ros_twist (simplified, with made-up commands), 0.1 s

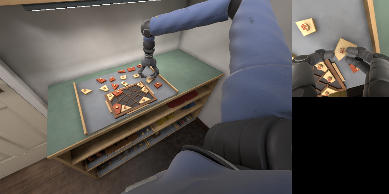R 753 -445 880, 0 0 -100, -46 -89 0, 29, tips 0 -27 159, 15 25 160, -15 25 160. Base. Camera 126 -49 1434, 59 -35 -73, -51 -86 0

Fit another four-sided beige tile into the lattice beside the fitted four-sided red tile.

twist: {linear: {x: 0.000, y: -0.005, z: 0.001}, angular: {x: 0.00, y: 0.00, z: 0.00}}
gripper: {position: 0.029}
thumb: {thumb_x: 0.000, thumb_y: 0.000, thumb_z: 0.000}
index: {index_x: 0.000, index_y: 0.000, index_z: 0.000}
middle: {middle_x: 0.000, middle_y: 0.000, middle_z: 0.000}
cmd_vel: {linear: {x: 0.000, y: 0.000}, angular: {z: 0.00}}
